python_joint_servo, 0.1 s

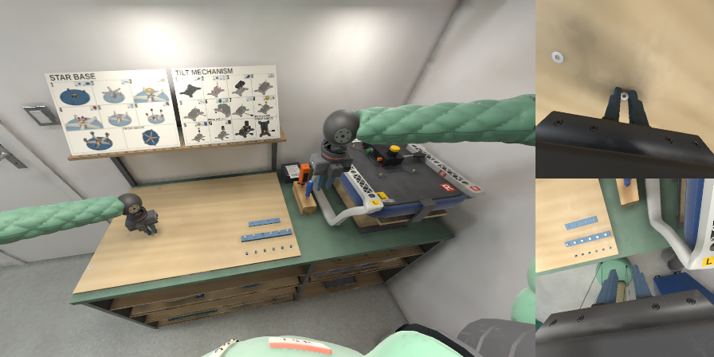R joints 107 61 -108 136 93 -82 70, 536 -233 1109, 0 0 -100, 6 -100 0, 26. L joints 76 69 -112 103 75 -57 58, 642 497 764, 0 0 -100, 32 -95 0, 15. Torso joints 769. Base. Head -6 43. Camera 142 -8 1533, 72 -7 -69, -10 -100 0
right.servo_j([1.860, 1.063, -1.890, 2.378, 1.615, -1.425, 1.227])
right.gripper.move(0.026)
left.servo_j([1.329, 1.197, -1.950, 1.793, 1.315, -1.003, 1.015])
left.gripper.move(0.015)
torso.move(0.769)
base.move(0.000, 0.000, 0.000)
head.move(-0.100, 0.749)

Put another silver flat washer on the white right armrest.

right.servo_j([1.861, 1.063, -1.889, 2.379, 1.617, -1.426, 1.227])
left.servo_j([1.349, 1.204, -1.955, 1.812, 1.319, -1.018, 1.021])
left.gripper.move(0.000)
